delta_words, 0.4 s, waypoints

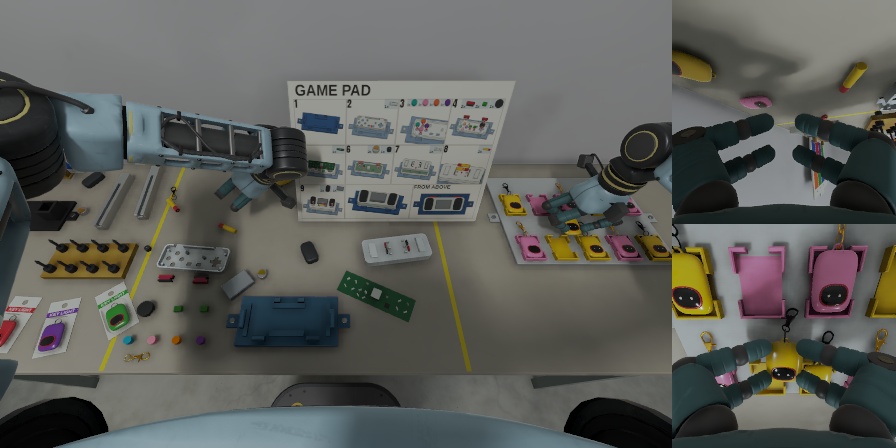R 489 515 340, 0 100 0, 100 0 0, 20, tips 18 -18 108, 19 18 107, -19 19 107, -19 -20 108. L -212 477 418, -60 72 34, -49 0 -87, 17, tips 19 17 109, 19 -17 109, -19 -16 110, -19 16 109. Base. Head 0 56. Camera 1318, 0 83 56, 100 0 0

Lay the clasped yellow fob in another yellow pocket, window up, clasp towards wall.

R left 13 near 25 ccw 1 close 15t500506496i500491495m500490494r500511493 L right 0 tipaway 0 close 1t500500500i500500500m500500500r500500500 B500500500 E500500
